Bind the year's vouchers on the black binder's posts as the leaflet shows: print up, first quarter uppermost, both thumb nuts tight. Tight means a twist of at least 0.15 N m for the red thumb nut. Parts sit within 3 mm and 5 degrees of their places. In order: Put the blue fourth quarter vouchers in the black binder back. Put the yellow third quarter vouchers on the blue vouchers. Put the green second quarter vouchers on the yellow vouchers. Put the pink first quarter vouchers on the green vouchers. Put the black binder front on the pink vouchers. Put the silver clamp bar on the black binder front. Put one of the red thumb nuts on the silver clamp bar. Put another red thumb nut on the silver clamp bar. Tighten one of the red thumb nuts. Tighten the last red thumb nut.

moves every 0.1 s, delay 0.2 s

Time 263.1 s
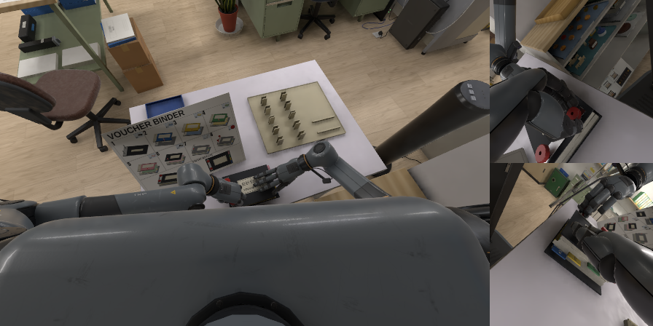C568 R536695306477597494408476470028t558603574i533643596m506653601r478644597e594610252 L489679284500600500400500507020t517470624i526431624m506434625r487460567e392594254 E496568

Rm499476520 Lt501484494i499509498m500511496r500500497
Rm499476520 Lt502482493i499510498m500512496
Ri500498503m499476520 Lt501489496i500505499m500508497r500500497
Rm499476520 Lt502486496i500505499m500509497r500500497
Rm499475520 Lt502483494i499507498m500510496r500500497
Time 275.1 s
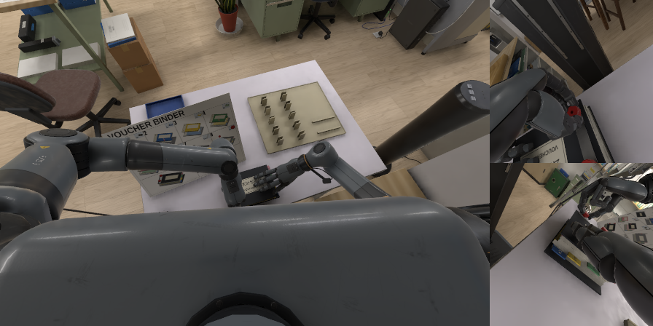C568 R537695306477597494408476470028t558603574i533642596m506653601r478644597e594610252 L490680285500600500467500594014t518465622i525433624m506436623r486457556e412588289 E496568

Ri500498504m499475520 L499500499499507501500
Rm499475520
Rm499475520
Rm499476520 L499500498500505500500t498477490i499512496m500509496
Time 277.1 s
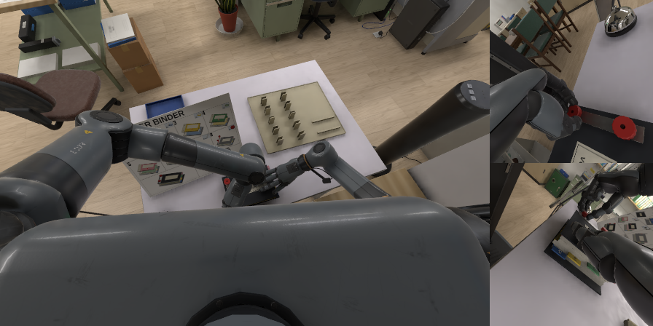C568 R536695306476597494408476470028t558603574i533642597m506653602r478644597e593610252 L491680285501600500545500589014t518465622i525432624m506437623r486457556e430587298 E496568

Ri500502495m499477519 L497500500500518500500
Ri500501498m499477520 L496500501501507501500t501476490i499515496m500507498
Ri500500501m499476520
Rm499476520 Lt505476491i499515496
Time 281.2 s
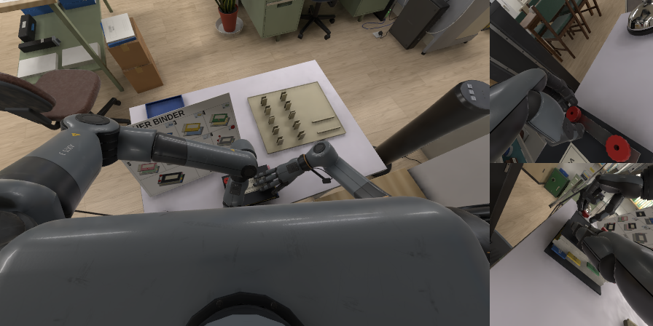C568 R536695306477597494408476470028t558603574i533643596m506653601r478644597e594610252 L490680286500600500513500599031t517477623i526430625m506430625r487460567e424588296 E496568

Rm499475520 L499500501500479499500
Rm499475520 L500500500
Rm499475519
Rm499475519
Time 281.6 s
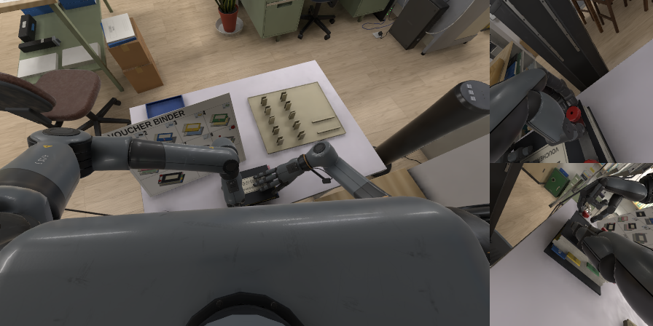C568 R537695306477597494408476470028t558603574i533642596m506653602r478644597e594610252 L489680286500600500469500595031t517477623i526430625m506430625r487460567e412588289 E496568

Rm499475520 Lt500497500i500504500m500504500
Rm499475520 Lt500496500i500505500m500506500
Rm499475520
Rm499475520 Lt500496500i500505500
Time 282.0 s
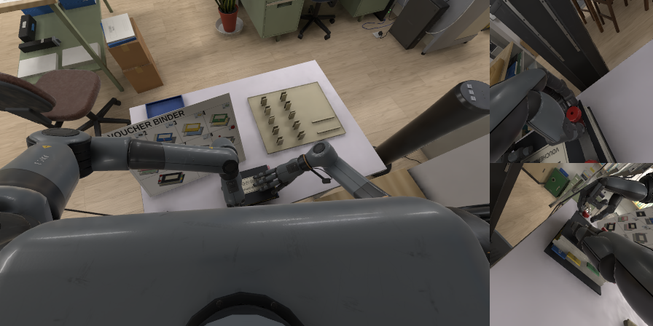C568 R536695306477597494408476470028t558603574i533643596m506653601r478644597e594610252 L489680286500600500470500595028t517476623i525432625m506432625r487460567e412588289 E496568

Rm499474521 Li500501500m500500499
Rm499474521 Lt500497500i500499500
Rm499474521 Lt500497500
Rm499475521 Lt500496500
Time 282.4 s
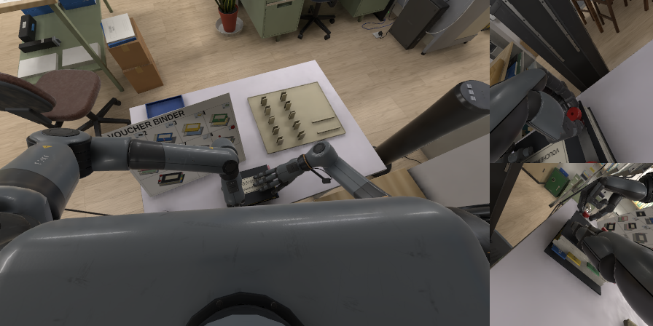C568 R536695306477597494408476470028t558603574i533643596m506653601r478644597e594610252 L489680286500600500470500595021t517471623i525434625m506434625r487460567e412588289 E496568

Rm499475521 Li500501500
Rm499475521 Lt500496500
Rm499475521 Lt501494498i500505499m500504499
Rm499475521 Lt502483494i499510497m500509497r500500497
Rm499475520 Lt503474489i499515495m500514494
Rm499475520 Lt503474489i499515495r500500497
Rm499475520 Lt503474489i499515495m500513494r500500497
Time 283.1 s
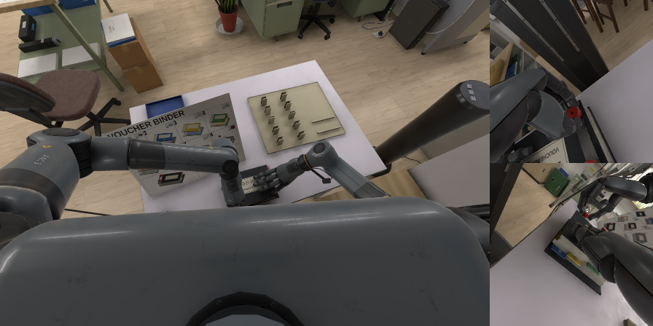C568 R536695306477597494408476470028t558603574i533643596m506653601r478644597e594610252 L489680286500600500470500595016t517467623i525434625m506435624r487460565e412588289 E496568

Rm499475520 Lm500513495r500500497
Rm499475520
Rm499475520 Li499515495r500500497
Rm499475520
Rm499475520
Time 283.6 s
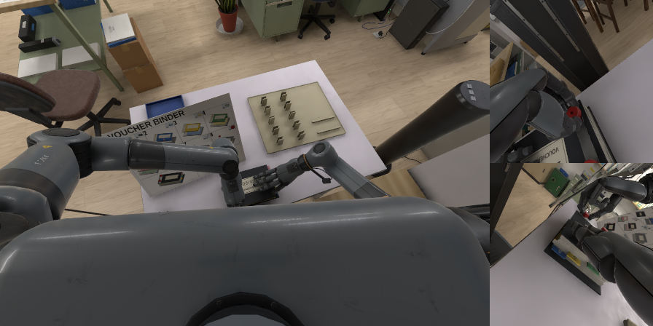C568 R536695306477597494408476470028t558603574i533643596m506653602r478644597e594610252 L489680286500600500470500595014t517466623i525435624m506436624r487460561e412588289 E496568

Ri500498503m499475520 L500500500500503500500r500499498
Rm499475520 L501500500500515500500
Rm499475520 L501500501500525500500
Ri500499502m499475520 L501500501499529501500t501474489m500512495r500499499
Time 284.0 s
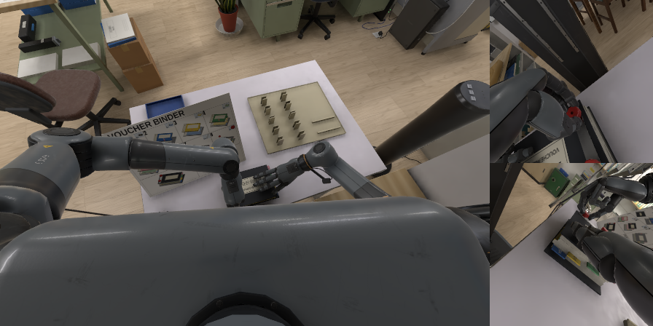C568 R536695306477597494408476470028t558603574i533643596m506653602r478644597e594610252 L489680286501600500474500597014t517466623i525435624m506436624r487459558e412588289 E496568

Ri499497503m499475519 L500500501500526501500
Rm499475519 L500500501500515500500
Ri499494506m499475520 L500500501500505500500
Ri500499501m499475519 Lt496474489r500499499
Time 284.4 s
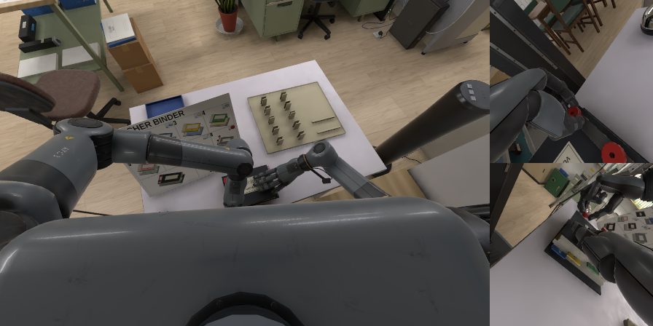C568 R536695306476597494408476470027t558603574i533642597m506653602r478644597e593610252 L489680286500600500512500599014t522466623i525435624m506437624r487458557e421588294 E496568

Ri500499500m499475519
Ri500500499m499476519 L500500501500503500500
Ri500500499m499477519 L500500501500511500500t495474489
Ri500500499m499476519 L501500501500516500500
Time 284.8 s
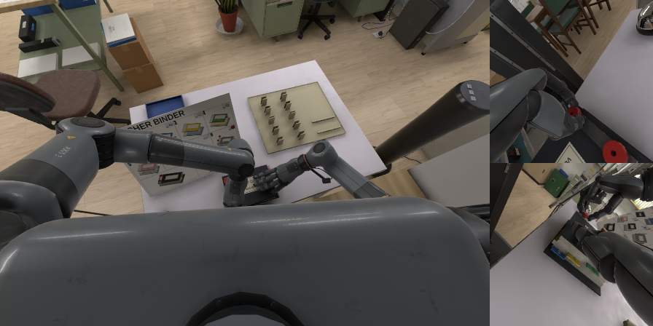C568 R536695306476597494408476470027t558603574i533642598m506652602r478644597e594610252 L489680286500600500514500599014t522466623i525435624m506437624r486457556e422588295 E496568

Ri500500498m499477519 L502500501500511500500
Ri500499498m499477519 Lt494475489
Rm499477519
Ri499497500m499477519
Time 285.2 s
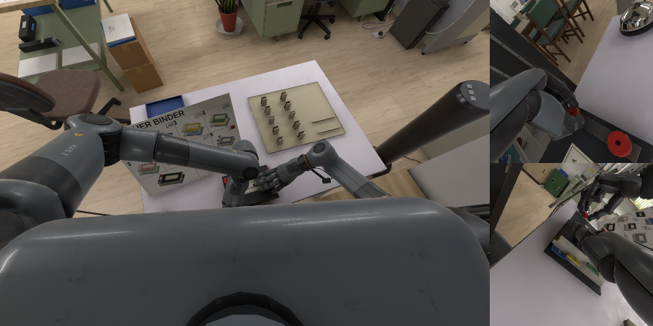C568 R536695306477597494408476470027t558603574i533642597m506652602r478644597e594610252 L489680286500600500529500596014t521466623i525436624m506436624r486457556e425588296 E496568

Ri500499499m499477520 L501500500500504500500e505498504
Ri500501498m499476520 L501500500500511500500t494475489
Ri500500499m499476520 L501500501500515500500
Ri500500501m499476520 L500501501500510501500
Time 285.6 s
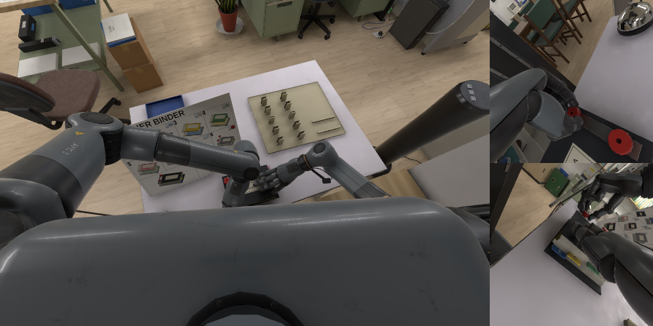C568 R537695306477597494408476470028t558603574i533642595m506654601r478644597e594610252 L490680286501600500533499594014t517466623i525435624m506437624r486457556e426587297 E496568

Ri500499503m499475521 L499500501500504501500
Ri500500503m499475521
Ri500500502m499475521
Rm499475521 Lt500483494i499511497m500507497
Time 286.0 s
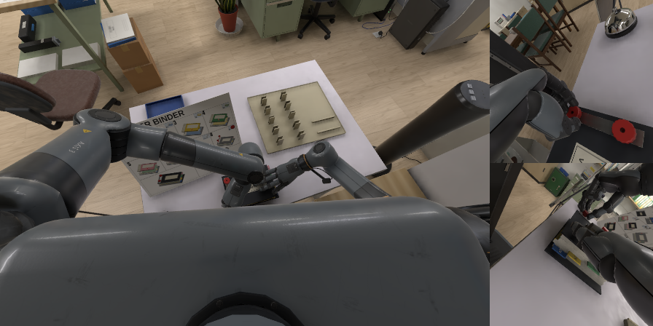C568 R536695306477597494408476470028t558603574i533643595m506654601r478645597e594610252 L490680286500600500544500590014t515466622i525434625m506437624r486457556e429587299 E496568

Ri500499502m499474521 Lt500496499i500503500m500502500
Rm499474521 Lt500501500i500499500m500499500
Rm499474521 L499501501t499501500i500499500m500498500
Rm499474521 Lt499501500i500498500m500498500
Rm499474520 Lt499502500i500498500m500497500
Rm499474520 Lt500507500i500495500m500495500r500501503
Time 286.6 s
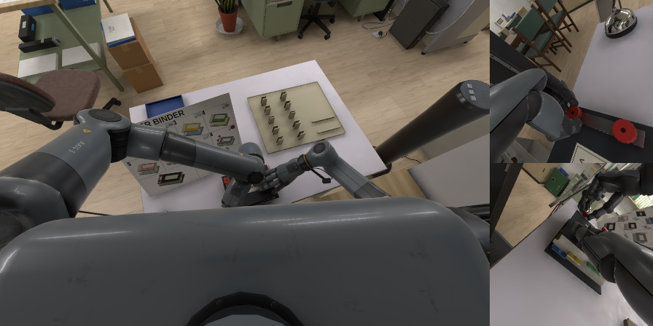C568 R536695306477597494408476470028t558603574i533643596m506653601r478645597e594610252 L490680286500600500544500590018t516468623i525432625m506436624r486457556e430587299 E496568

Rm499474520 Lt501508500i500497500m500494500r500501505
Ri500499501m499474520 Li500499499m500494500r500501505
Rm499474521 Li500502500m500499501r500501505
Rm499474521 Lr500501505
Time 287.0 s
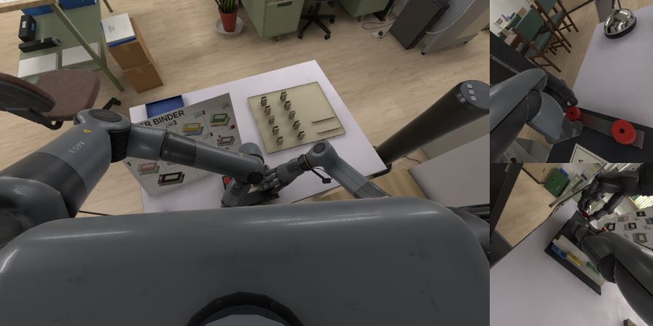C568 R536695306477597494408476470028t558603574i533643596m506653601r478645597e594610252 L490680286500600500544500590028t515474623i526428625m506431624r487458559e430587299 E496568

Rm499474521 Lt501500500i500501500r500501505
Rm499474521 Lm500501500
Ri500498502m499474521
Rm499474521
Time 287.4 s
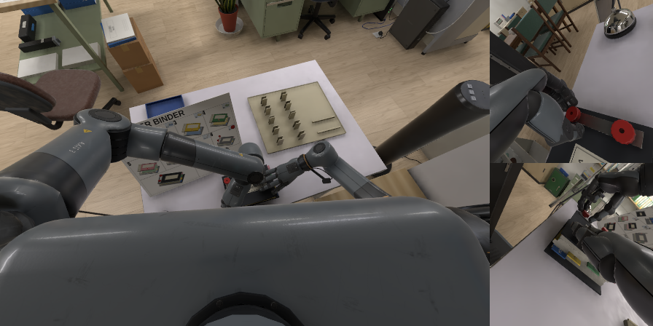C568 R536695306477597494408476470028t558603574i533643596m506653601r478645597e594610252 L490680286500600500544500590031t516477623i526430625m506429625r487459565e430587299 E496568

Rm499474521
Rm499474522
Rm499474522 Lt500497500i500503500m500505499
Rm499474522 Li500504500
Rm499474521 Lt500496500m500505500
Ri500498503m499475521 L500500500i500504500m500499500
Rm499475520 Lt500497500i500499500m500499500
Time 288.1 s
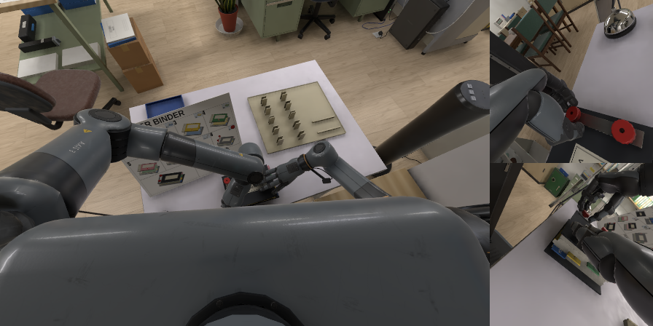C568 R536695306477597494408476470028t558603574i533643596m506653601r478645597e594610252 L490680286500600500544500590026t517475623i525432624m506433624r487459566e430587299 E496568

Rm499475520 L501500501i500499500
Ri500499501m499475520 Lt500497500
Rm499474520 Lt500497500
Rm499474520 L500500501
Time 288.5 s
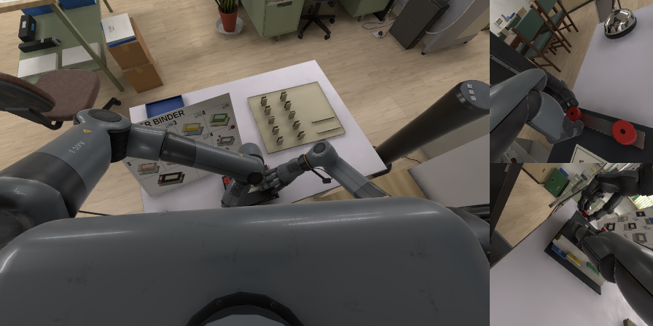C568 R537695306477597494408476470028t558603574i533643597m506653602r478645597e594610252 L490680285500600500544500590023t517472623i525433625m506432624r487459566e430587299 E496568

Rm499474520 Lt500497500
Ri500498502m499475520
Rm499475520 Lt499500500i500501500m500501500
Rm499475520 Lt501491497i500506498m500505498r500500498
Rm499475520 Lt501486495i499508498m500508497r500500497
Ri500498502m499475520 Lt501488496i500506498m500506498
Rm499475521 Lt501486496i499507499m500506498r500500497
Rm499475521 Lt502484495i499508498m500507498r500500497
Rm499475521 Lt502483494i499509498m500508497
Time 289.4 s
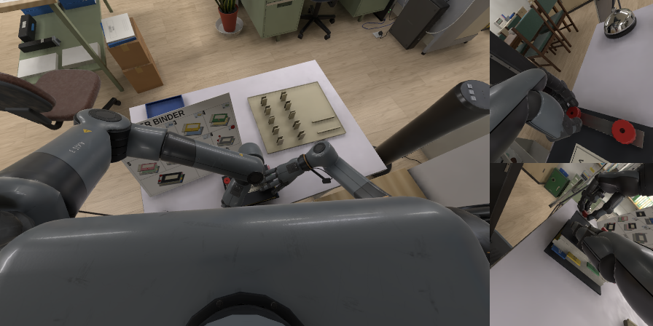C568 R536695306477597494408476470028t558603574i533643596m506653601r478645597e594610252 L490680286500600500544500590016t517467623i525435624m506435624r487459564e430587298 E496568

Rm499474521 Lt502482494i499510497m500509497r500500497
Rm499475521
Rm499475520 L500500501500504500500r500499497
Ri500498503m499475520 L501500501500514500500
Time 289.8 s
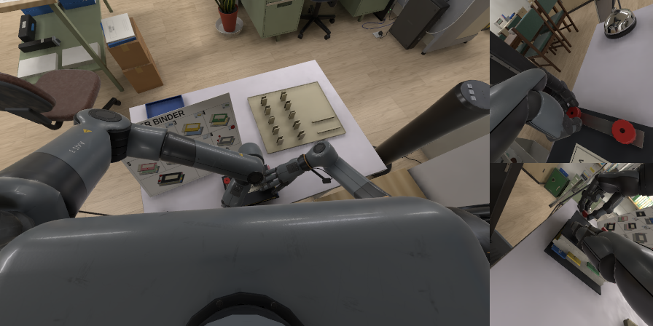C568 R536695306477597494408476470028t558603574i533643596m506653601r478645597e594610252 L490680286500600500544500590015t517467623i525435624m506435624r487459560e430587298 E496568

Rm499475520 L501500500500520500500t502481493r500499498
Rm499475520 L500500501500513500500t501478492i499511497m500510497r500499498
Ri500498502m499475520 L500500501t500475490i499513496m500511496
Ri500499501m499475520 Lt500474489i499514495m500511495r500499499
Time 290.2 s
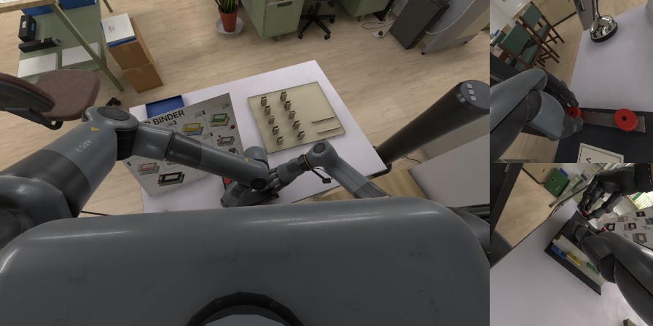C568 R536695306477597494408476470028t558603574i533643596m506653601r478645597e594610252 L490680285500600500561500579015t519467623i525435624m506436624r487458558e433586300 E496568

Rm499475520
Ri500498502m499475520 L500500501499503500500
Rm499475520 L500500501499512500500t499474489i499514496
Rm499475520 L500500501500517500500
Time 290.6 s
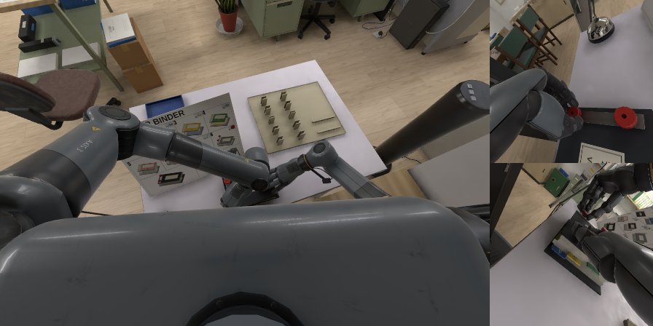C568 R536695306477597494408476470028t558603574i533643596m506653601r478645597e594610252 L490680285500600500562500579014t519466623i525435624m506436624r486457556e434586300 E496568

Rm499475520 L500500500500512500500
Rm499475520
Rm499475520 L500501500500501500500
Rm499475520
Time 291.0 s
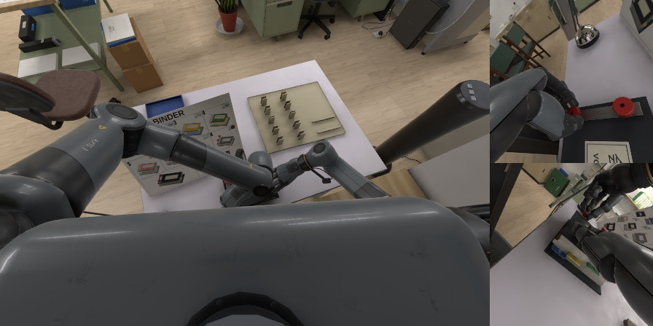C568 R536695306477597494408476470028t558603574i533643596m506653601r478645597e594610252 L490680286500600500574500567014t520466623i525435625m506436624r486457556e437586301 E496568

Rm499475520 L500500500500503500500t496475489m500511496
Ri500498502m499475520 L500500500500512500500
Rm499475520 L501501500500518500500
Rm499475520 L501500500500512500500
Rm499475520 L501500499
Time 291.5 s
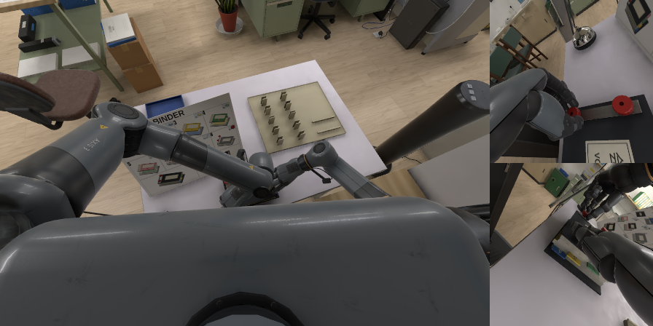C568 R536695306477597494408476470028t558603574i533643596m506653602r478645597e594610252 L490680285500600500579500562014t520466623i525435624m506436624r486457556e438585301 E496568

Rm499475520
Rm499475520 Lt495475490i499512496m500512495
Rm499475519 Lt497484494i500508498m500508497
Rm499475519 Lt499496499i500502500m500502500
Ri500498503m499475519 Lt500501500i500499500m500499500
Rm499475520 Li500499500m500498500
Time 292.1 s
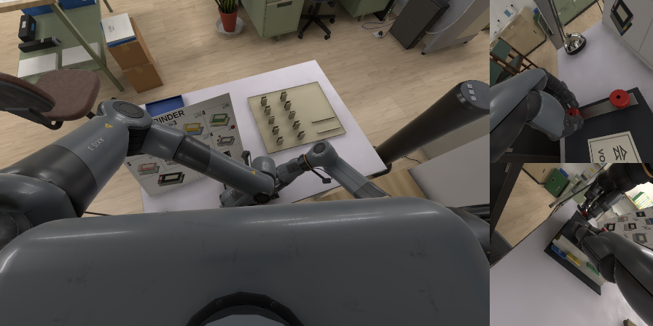C568 R536695306477597494408476470028t558603574i533643596m506653601r478645597e594610251 L490680286500600500584500554014t521466623i525436624m506435624r486457556e440585302 E496568

Rm499475520 Lt499501500i500498500m500498500
Ri500498502m499475520 Lt499502500i500498500m500497500
Rm499475520 Lt498507500i501495500m500495500r500501502
Rm499475520 Lt496508500i501494500r500502506
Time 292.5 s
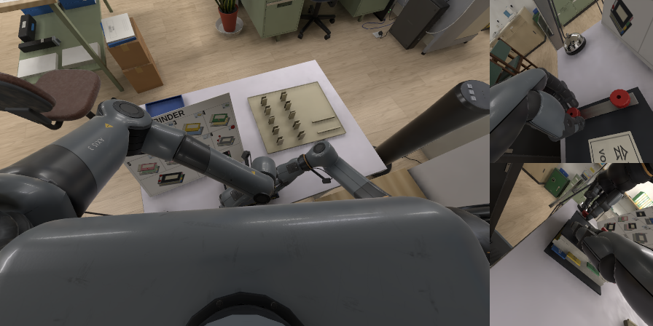C568 R536695306477597494408476470028t558603574i533643597m506653601r478645597e594610252 L490680285500600500585500553019t522469623i525434625m506433624r486457556e440585302 E496568

Rm499475521 Lt496507500i500496500m500498500r500503507
Rm499475521 Lt497503500i500499500m500501500r500502506
Rm499474521 Li500501500m500501500r500500505
Rm499475521
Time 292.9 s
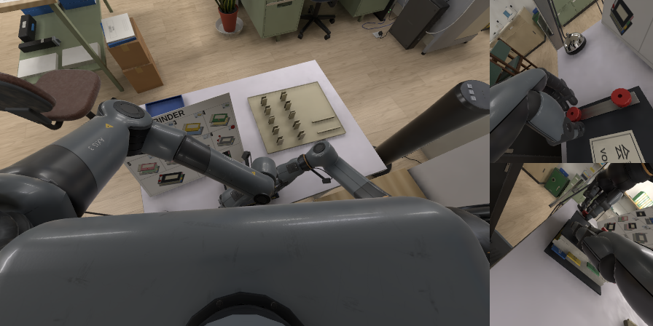C568 R536695306477597494408476470028t558603574i533643596m506653601r478645597e594610252 L490680285500600500585500553031t518476623i526429625m506429624r487460562e440585302 E496568

Rm499475521
Rm499475521 Lr500500501
Ri500497503m499474521
Rm499475520
Rm499475520
Rm499475520 L500499501t500503500i500497500m500497500
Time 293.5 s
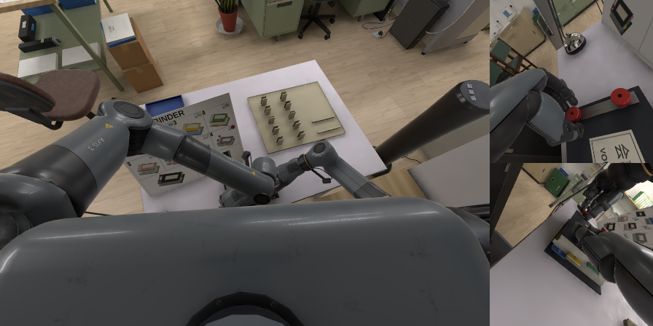C568 R536695306477597494408476470028t558603574i533642596m506653602r478645597e594610252 L490680285500600500585500553030t517477623i526430625m506430624r487460566e440585302 E496568

Rm499475520 L500492501
Rm499475520 L501486501
Rm499475520 L501484501
Rm499475520 L500485503499495500500
Rm499475520 L499491508499477500500
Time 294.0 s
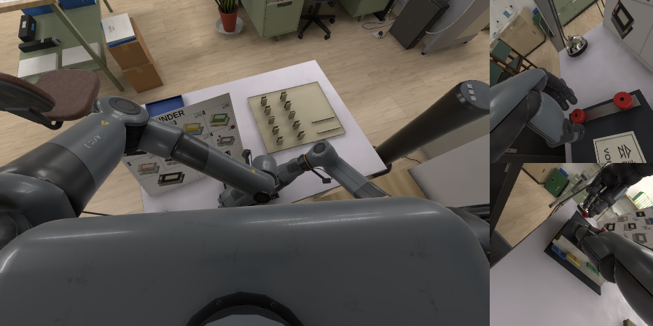C568 R536695306477597494408476470028t558603574i533642597m506653602r478645597e594610252 L490676285500600500585500553036t517479623i526427625m506427624r487460566e439583303 E496568

Ri500498502m499475520 L499498513500460500500e476501495
Rm499475519 L498501514500454500500
Rm499476519 L498500515500454500500
Ri500498503m499476519 L497500515499454500500
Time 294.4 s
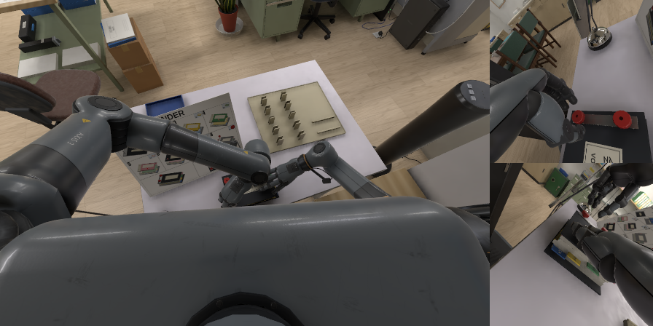C568 R536695306477597494408476470028t558603574i533642597m506653602r478645597e594610252 L490672289500600501556499583036t517480623i526427625m506427624r487460566e432582302 E496568

Rm499476520 L496500515499454500500
Rm499476520 L496500515500454500500
Rm499476520 L496500515500454500500e465498481
Ri500498502m499476520 L495501515500454500500e466497479
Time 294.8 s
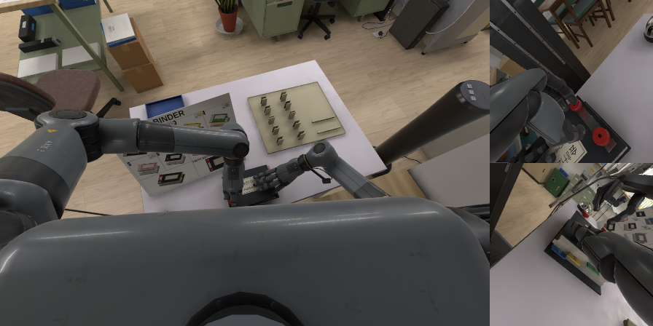C568 R536695306477597494408476470028t558603574i533643597m506653601r478645597e594610252 L488672295500600500489500599036t517480623i526427625m506427624r487460566e418584296 E496568

Rm499475520 L494501514500454500500e467497476
Rm499475520 L493500514500454500500
Rm499475520 L493500514501454500500
Rm499475520 L493501513501454500500
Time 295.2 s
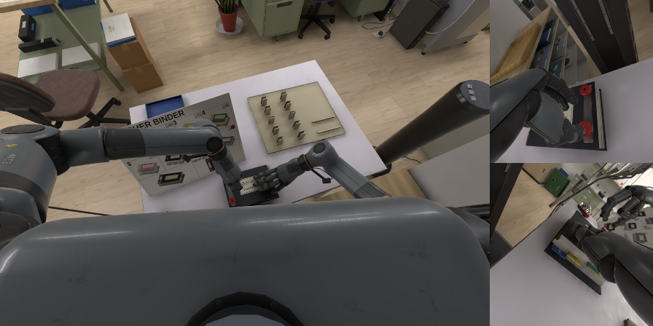C568 R536695306477597494408476470028t558603574i533643596m506653601r478645597e594610252 L486672301499600500427500568036t517480623i526427625m506427624r487460566e403583287 E496568

Rm499476520 L495500510501460499500
Rm499476520 L498499505501478499500
Rm499476520
Rm499476520 L501501501500499500500
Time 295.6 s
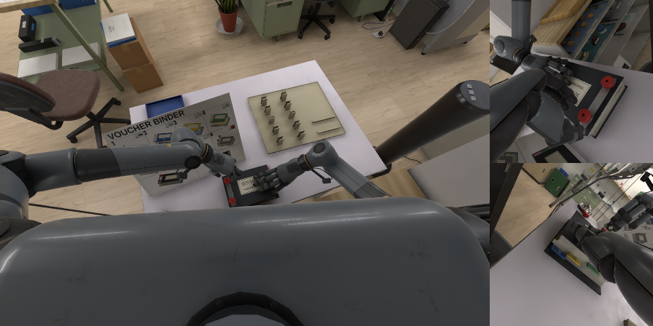C568 R537695306477597494408476470028t558603574i533643596m506653601r478645597e594610252 L483672306500600500401500513036t517480623i526427625m506427624r487460566e392582274 E496568

Rm499476520
Rm499475520
Rm499475520 L500503499t500499500i500501500
Ri500497503m499475520 L501510496t500494499i500503499m500503499
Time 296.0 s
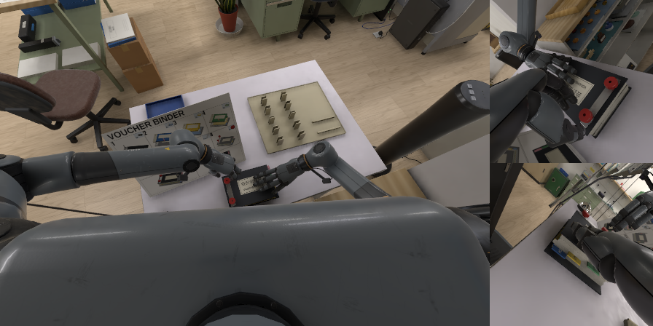C568 R536695306477597494408476470028t558603574i533643596m506653601r478645597e594610252 L483672306500600500401500510036t517480623i526427625m506427624r487460566e391583272 E496568

Rm499475520 L501516494t500498500i500503500m500502500
Rm499476520 L500517496t500493499i500503499m500503499r500500499
Rm499476520 L500514499t500502501i500499501m500499501r500500499
Rm499476520 Lt500497501i500504501m500504501r500500501
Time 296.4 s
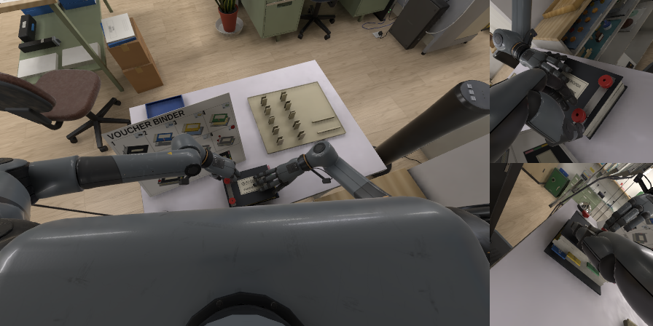C568 R536695306477597494408476470028t558603574i533642596m506653601r478645597e594610252 L483676304500600500401500510031t517476623i526429624m506429624r487460566e392585271 E496568

Rm499476520 Li500503501r500500501
Rm499476520 Lt500496500i499506500m500505500
Rm499475520 Lt500495500i499506500m500506500
Rm499475520 Lt500495500i500503500
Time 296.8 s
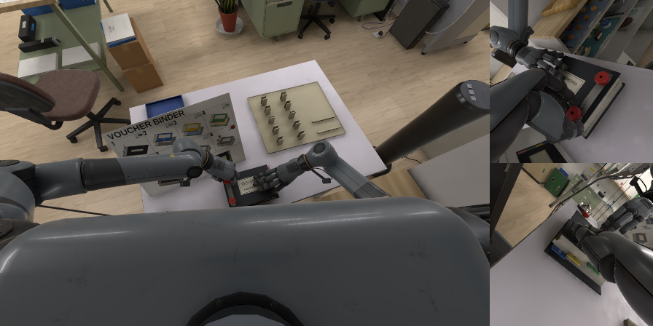C568 R536695306477597494408476470028t558603574i533643596m506653601r478645597e594610252 L483679304500600500401500511025t517474624i525432625m506432625r487460567e393586271 E496568

Rm499475520 Lt501493498i500506498m500504498r500500499
Rm499476520 L500501501t501487496i499509497m500506497r500500497
Rm499476520 Lt501493498i500506498m500504498
Ri500497503m499476520 Lt501491497i499507498m500505498r500500497
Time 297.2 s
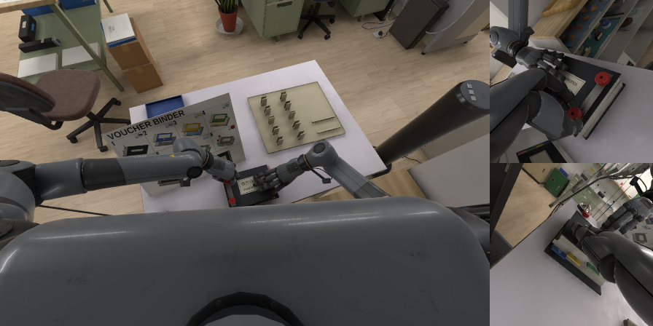C568 R536695306477597494408476470028t558603574i533643596m506653601r478645597e594610252 L483679304500600500401500511018t517469623i525435625m506435625r487460566e393586271 E496568

Rm499476520 Lt501486495i499510497m500507497r500500497
Ri500497504m499476520 Lr500500497
Rm499475520 L500500501500506500500t501484495i499512497m500509497r500500497
Rm499475520 L500500502500521500500t502483495m500510497r500500497
Rm499475520 L500500502500536500500
